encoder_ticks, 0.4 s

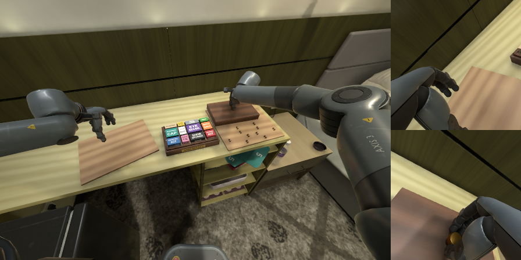R joints 86 41 -104 61 77 -38 56, 789 -197 67, -1 0 -100, 100 -5 -1, 22, tips 16 25 124, 25 63 125, 6 65 125, -13 40 66. L joints 70 110 -87 134 56 -44 66, 515 359 146, -1 0 -100, -99 -12 1, 73, tips 17 -2 123, 28 -91 125, 6 -92 124, -13 -40 67. Torso joints 665. Base. Camera 130 1 559, 69 1 -73, 2 -100 0
3028,2519,863,2746,2919,1615,2689,22,16,25,124,25,63,125,6,65,125,-13,40,66,2845,3305,1059,3569,2689,1544,2795,73,17,-2,123,28,-91,125,6,-92,124,-13,-40,67,665,0,0,2048

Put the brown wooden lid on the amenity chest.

3044,2537,872,2769,2923,1596,2685,3,19,53,115,24,52,120,6,52,119,-13,40,62,2845,3308,1059,3571,2688,1545,2795,74,17,-2,123,27,-91,124,6,-91,124,-13,-40,67,665,0,0,2048
